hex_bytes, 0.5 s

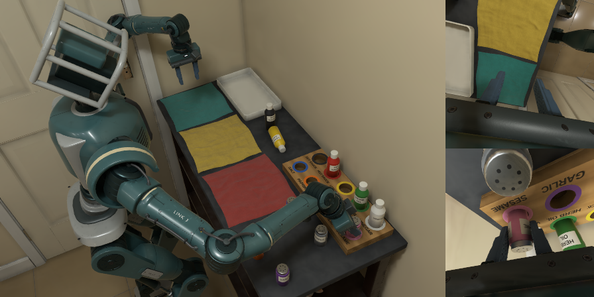R 269 1034 711, 53 85 9, -18 1 98, 35. L -216 841 1261, 1 100 0, -92 1 -39, 50. Base. Camera 1897, -8 69 72, 99 11 0

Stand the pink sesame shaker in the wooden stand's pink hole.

869800893800800800B9D8008008008008008008AA800800800
